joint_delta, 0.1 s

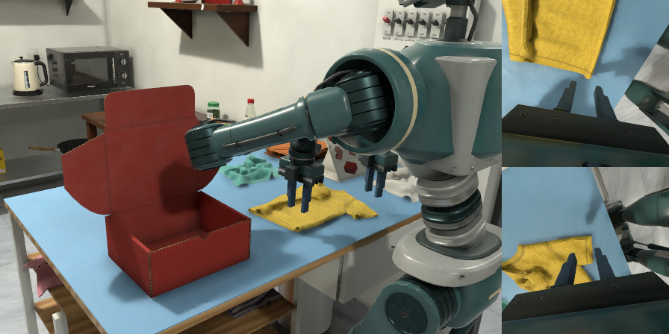R joints 83 52 -113 135 -115 73 13, 285 -180 80, 1 0 -100, -97 26 -1, 34. L joints 65 31 -89 119 65 -91 4, 331 75 83, 1 1 -100, -100 -10 -1, 34. Torso joints 440. Base. Camera -428 869 570, 72 -60 -33, -63 -78 3

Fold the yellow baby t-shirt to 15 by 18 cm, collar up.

R458488488483451486549500 L473488480474466527492500 B500500500
